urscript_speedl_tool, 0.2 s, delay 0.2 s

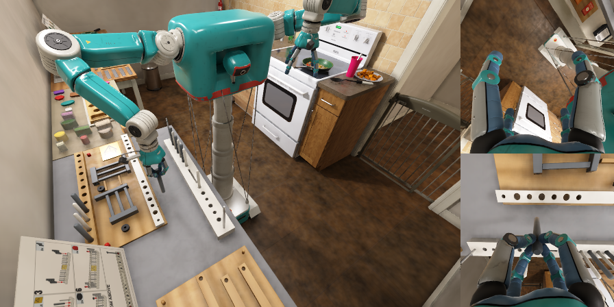R -252 591 513, 0 100 0, 22 0 98, 11, tips 0 -12 122, 12 0 122, 0 12 122, -12 0 122. L 283 318 827, 0 100 0, -83 0 -56, 126, tips 0 73 123, 73 0 123, 0 -73 123, -73 0 123. Base. Camera 764, 2 69 72, 100 -3 0

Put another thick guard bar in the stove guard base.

speedl(in_tool([-0.240, 0.062, 0.016, 0.00, 0.00, 0.00]), a=5) # right
rq_move(255) # right
set_thumb([0.000, 0.000, 0.000]) # right
set_index([0.000, 0.000, 0.000]) # right
set_middle([0.000, 0.000, 0.000]) # right
set_ring([0.000, 0.000, 0.000]) # right
speedl(in_tool([0.002, 0.000, 0.000, 0.00, 0.00, 0.00]), a=5) # left
rq_move(0) # left
set_thumb([0.000, 0.000, 0.000]) # left
set_index([0.000, 0.000, 0.000]) # left
set_middle([0.000, 0.000, 0.000]) # left
set_ring([0.000, 0.000, 0.000]) # left
set_base([0.000, 0.000, 0.00])
